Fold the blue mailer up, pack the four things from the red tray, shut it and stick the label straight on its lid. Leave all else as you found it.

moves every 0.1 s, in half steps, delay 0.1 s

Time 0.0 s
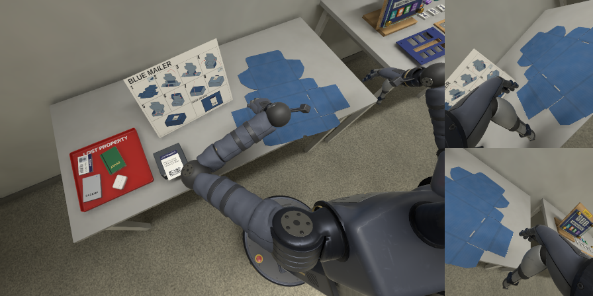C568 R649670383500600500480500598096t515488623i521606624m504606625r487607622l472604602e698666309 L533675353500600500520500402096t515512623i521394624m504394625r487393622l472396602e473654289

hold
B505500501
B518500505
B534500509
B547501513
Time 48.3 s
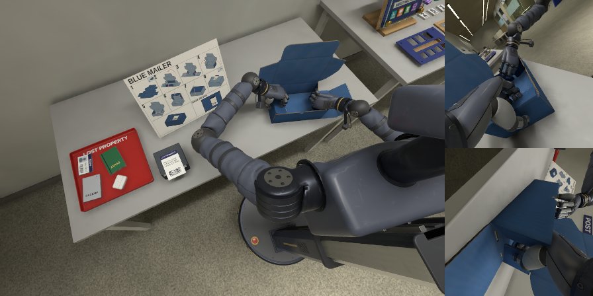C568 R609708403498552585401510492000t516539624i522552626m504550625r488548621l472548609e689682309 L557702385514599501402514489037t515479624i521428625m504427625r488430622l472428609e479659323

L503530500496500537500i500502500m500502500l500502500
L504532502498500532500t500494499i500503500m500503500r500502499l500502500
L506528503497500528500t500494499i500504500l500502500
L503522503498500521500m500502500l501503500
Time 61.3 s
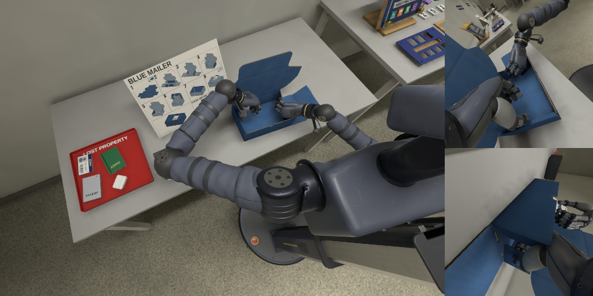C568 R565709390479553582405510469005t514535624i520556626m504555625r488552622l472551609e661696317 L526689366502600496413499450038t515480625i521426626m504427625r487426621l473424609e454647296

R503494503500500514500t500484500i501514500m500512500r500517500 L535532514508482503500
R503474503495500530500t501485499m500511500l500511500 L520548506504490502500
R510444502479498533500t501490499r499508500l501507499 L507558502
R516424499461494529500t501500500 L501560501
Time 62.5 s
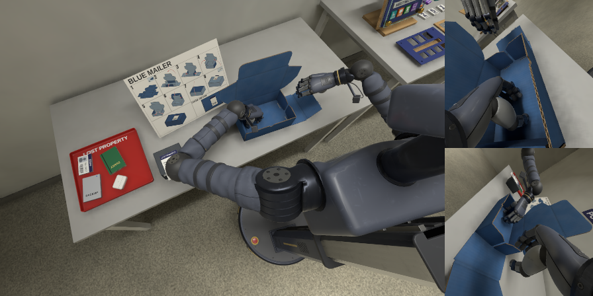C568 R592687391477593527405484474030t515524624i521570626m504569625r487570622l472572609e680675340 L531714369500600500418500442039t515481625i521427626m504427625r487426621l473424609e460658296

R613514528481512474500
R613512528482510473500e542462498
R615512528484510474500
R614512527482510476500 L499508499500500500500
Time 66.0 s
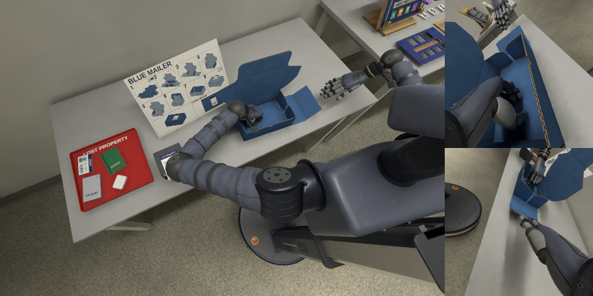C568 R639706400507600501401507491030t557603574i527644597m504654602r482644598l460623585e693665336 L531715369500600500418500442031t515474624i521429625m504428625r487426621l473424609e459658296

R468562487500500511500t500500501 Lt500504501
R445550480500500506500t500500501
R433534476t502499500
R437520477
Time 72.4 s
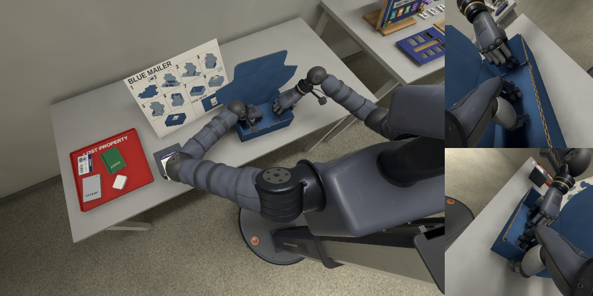C568 R567709380511599504407512466037t515522624i521574625m504574625r488574622l472575609e650678354 L530715368500600500418500442038t516480624i521426625m504427625r487426621l473424609e459658296

R501510501503500492500 Lt499498500
Rm500498500
hold
Ri500498500 Li500500501
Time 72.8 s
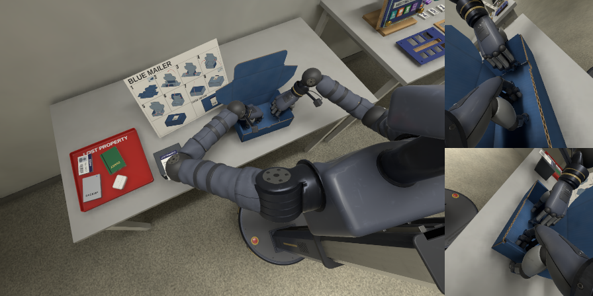C568 R567710380516598507407517466039t515520624i521574625m504574625r488574622l472576609e649677355 L531714368500600500418500442038t515480624i521426625m504427625r487426621l473424609e460658296

R503506503t500505500i500499500m500499500r500495500l500495500
R506512503m499500500
R508518503m499500500r500495500l500495500 Lt499497500
R510514504t500504500i500500499m500501500r500501500l500495500
R510510504t500504500i500500499m501500500l500495500
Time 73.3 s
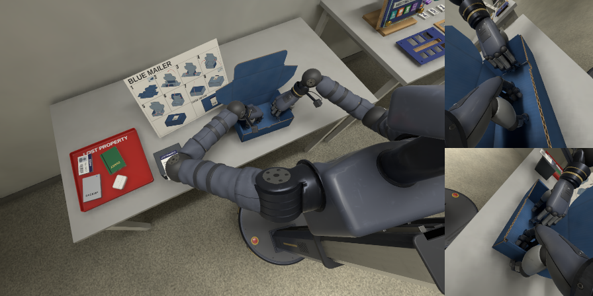C568 R568712380516598507407517466034t515526624i521574625m503575625r488571622l472569609e650678354 L531714368500600500418501442038t515479625i521426626m504427625r487426621l473424609e459658296

R510506504i500500501l500495500 Li500501500
R508504503t500499500i500501501l500501500
R508504503t500505499i500497500m500498500l500506500 Li500502499
R510504504 Lt498500500
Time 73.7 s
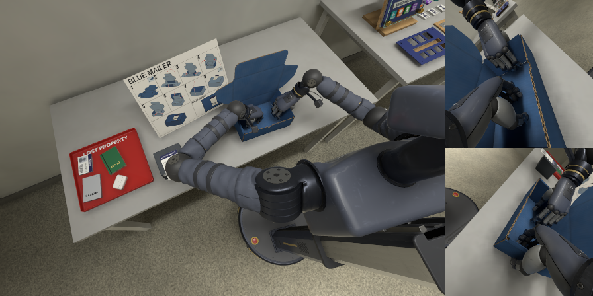C568 R569712380516598507407517466033t515528624i521576626m504576625r488574622l472568609e651678354 L531714369500600500418501442037t515478625i521425626m504427625r487426621l473424609e459658296

Rt500506498i500496499m500496499l500502500 Li500502499
R508502503t500503499i500496499 Lt498502500
R508502503i500495499r500498499 Li500499500
R507502504t500503499m500496499 Lt498504500
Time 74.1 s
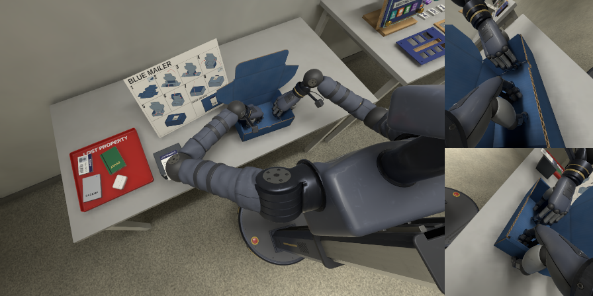C568 R570712380516598506407517466028t515532623i521575625m504575625r488574622l472571609e652678354 L531715368500600500418500442034t515476624i521428625m504427625r487426621l473424609e460658296

R507502504t501504499i500494499
R508500506t501505498m500496499 Lt498506501
R506500503t501506498i499494499m500496499 Lt499507501
Rt500507498i499493499m500495499
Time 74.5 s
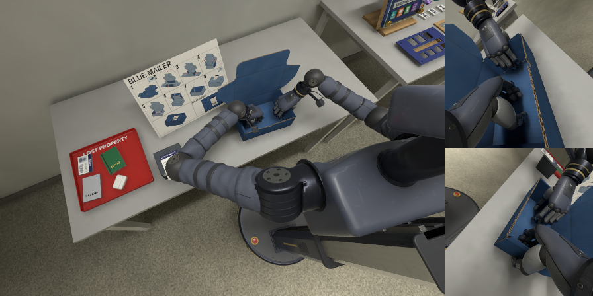C568 R571713381516598506407517466026t516533623i521574625m504575625r488573621l472571609e652677354 L531715369500600500418500442035t514476624i521426625m504427625r487426621l473424609e460658296

R501500501t500508498 Lt499508501
Rt500509498i500492499r500498500 Lt500508501i500501500
Rt501509498m500495499 Lt501508501
Rt501510497i500491499m500494499r500498500l500499500 Lt501508501
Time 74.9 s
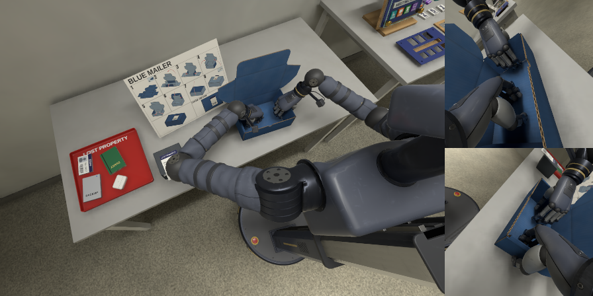C568 R571713381516598506407518466024t516534623i521573625m504574625r488572621l472571609e652677354 L531715369500600500418500442037t513478624i521427625m504427625r487426621l473424609e460658296

Rt501511496i500490498r500497500 Lt502507501
Rt501512496i500489498m500493499l500499500
Rt500513496i500489498r500497500l500498500
Rt500514496i500488498m501493498r500496499 Lt503504501
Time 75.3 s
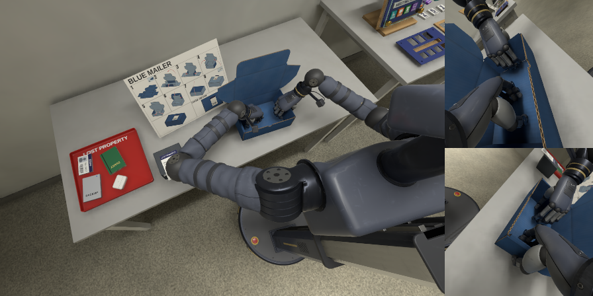C568 R571713381517598506408518466021t516536622i521572625m504572625r487571621l472570609e652677354 L531714369500600500418500442040t513482624i521427625m504427625r487426621l473424609e460658296

Rt501514495i499488497m501492498
R501498504494502503500t501516495i499487497r500496499l500498500 Lt503501500
R504496507474504511500t501517494i499487497m500492498 Lt503501500
R507494510454506519500t501517493i500487497 Lt503500500
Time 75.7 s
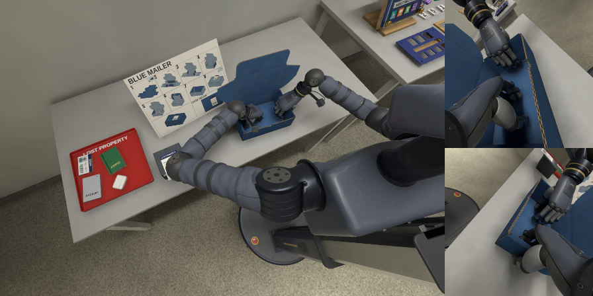C568 R572713381515599502407515466016t516538622i521569625m504570625r487569621l472568609e652677353 L531714369500600500418500442041t514483625i521427625m504427625r487426621l473424609e460658296

R508494509443508524500t501519492i500486496m500491497r501496499l500498500
R508498506449508524500t501519492i500486496m500491497 Lt503499501
R504506504470506515500t502520491l500497500 Lt503498501
R504520502t505526488m500494499r500498500
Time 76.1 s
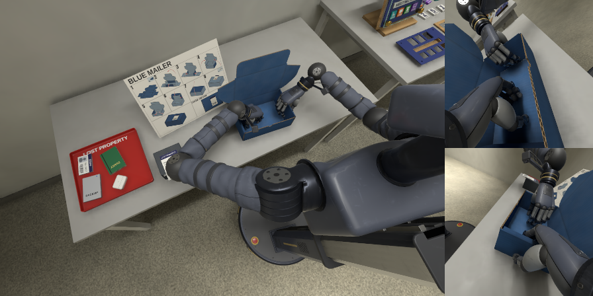C568 R572711381498595469406488469012t513537623i521563624m504565624r488566620l472566609e650678353 L531714369500600501418500442038t515480625i521427625m504427625r487426621l473424609e460658296

R504530502t506529486i499490497l501498500
R504538502t505530486i499488496m500494498r500499500l501498500 Lt503501500
R503544500r500498500
R503548500486506497500
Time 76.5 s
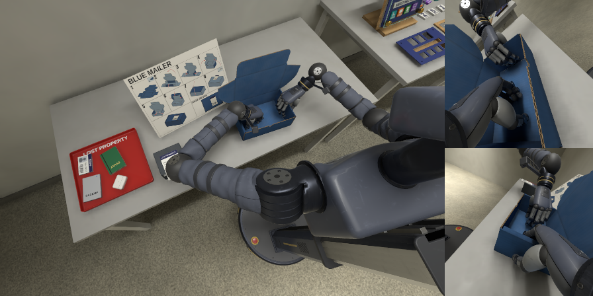C568 R572712381497596471406488468009t515538623i521561623m504562624r488565620l472564609e650678353 L531714368500600501418500442038t515480625i521427625m504427625r487426621l473424609e460658296

R503548500l501501500
Rr500498500
Lt503500500
Rl501500500
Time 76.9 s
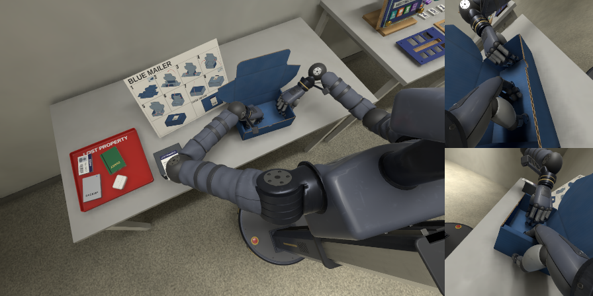C568 R572712382498596473406488467007t516538623i520560623m504561623r488562620l472564609e650678353 L531714368500600501418500442038t515480625i521427625m504427625r487426621l473424609e460658296

R504542499r500499500
R504532499r500499500
R503520497t503527487 Lt503500500
R503510497r500498500
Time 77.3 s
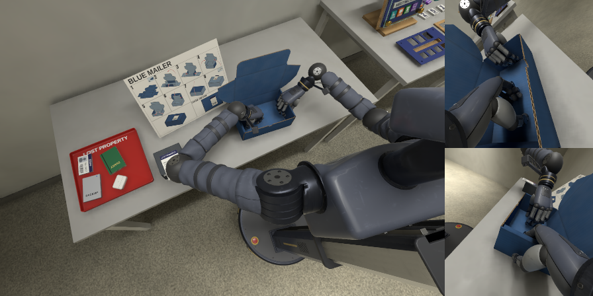C568 R572712382498596472406489467006t516539623i520560623m504561623r488561621l472564609e650678353 L531714368500600501418500442038t516480624i521427625m504427625r487426621l473424609e460658296

R503502497
R501502499 Lt501499500
R501506499t505529486i500489497m500496499r500498499l501498499
R503512500r500497499 Lt500499500
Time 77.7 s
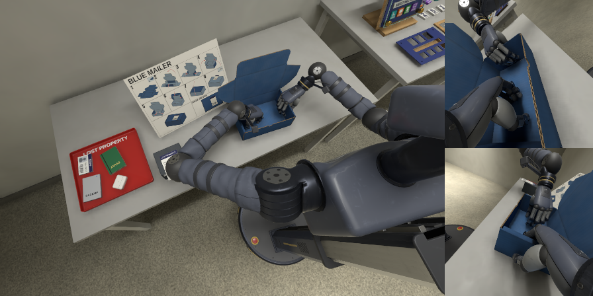C568 R572711381499595470406489468007t514539623i520560623m504561623r488561621l472563609e650679353 L531714369500600500418500442039t517481624i521427625m504427625r487426621l473424609e460658296

R503520500t505530486i500489496m501495499 Lt500498500
R501528499r500498500 Lt500498500
R501536499 Lt500498500
R501544499r500498500
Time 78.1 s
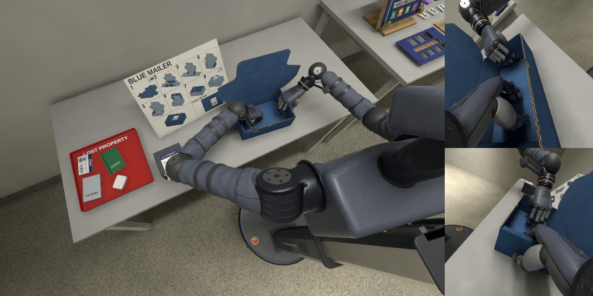C568 R572712382498596471406488468004t515539623i520558623m505559623r488559621l472561608e650678353 L531714368500600500418500442038t515480624i521427625m504427625r487426621l473424609e460658296

R503548497
R503548497r500498499
Rr500498499 Lt502499500
hold
